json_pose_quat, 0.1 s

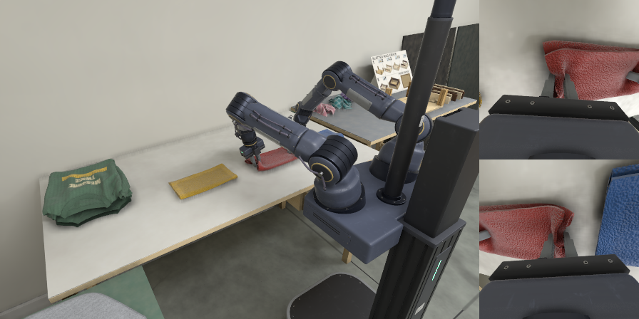R 587 -114 837, 0 28 -96, 0 -96 -28, 18. L 587 103 839, 1 -28 -96, 1 -96 28, 17. Base. Camera -445 824 1589, 74 -45 -50, -53 -85 -3
{"right": {"position": [0.587, -0.114, 0.837], "rotation": [0.143, -0.990, -0.002, 0.001], "gripper": 0.018}, "left": {"position": [0.587, 0.103, 0.839], "rotation": [0.144, 0.990, 0.005, 0.003], "gripper": 0.017}, "base": [0.000, 0.000, 0.000]}

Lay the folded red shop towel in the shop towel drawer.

{"right": {"position": [0.587, -0.110, 0.835], "rotation": [0.155, -0.988, -0.002, 0.003], "gripper": 0.009}, "left": {"position": [0.585, 0.101, 0.837], "rotation": [0.157, 0.988, 0.001, -0.001], "gripper": 0.009}}
